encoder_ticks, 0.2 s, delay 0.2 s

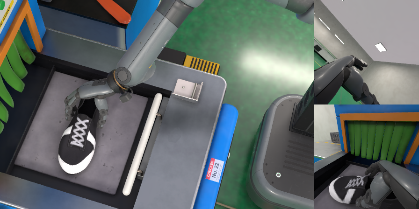R joints 11 111 -64 84 -155 19 -18, 373 -759 860, 55 -6 -83, 0 -100 8, 70, tips 17 4 124, 28 90 125, 6 90 125, -16 90 121. L joints 7 54 -12 117 -127 -10 -101, 551 112 1164, 37 -91 15, -82 -40 -40, 96, tips 17 13 122, 29 -106 124, 6 -107 125, -18 -107 121. Torso joints 652. Camera 862 -441 2185, -40 -10 -91, -29 96 3
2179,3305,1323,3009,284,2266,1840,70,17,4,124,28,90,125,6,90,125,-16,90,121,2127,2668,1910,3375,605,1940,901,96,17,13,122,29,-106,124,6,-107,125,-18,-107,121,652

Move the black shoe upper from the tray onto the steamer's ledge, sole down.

2179,3296,1324,3003,279,2270,1841,50,17,16,124,27,82,125,6,84,125,-15,79,121,2127,2668,1910,3374,604,1939,901,96,17,13,122,29,-106,124,6,-107,125,-18,-107,121,652
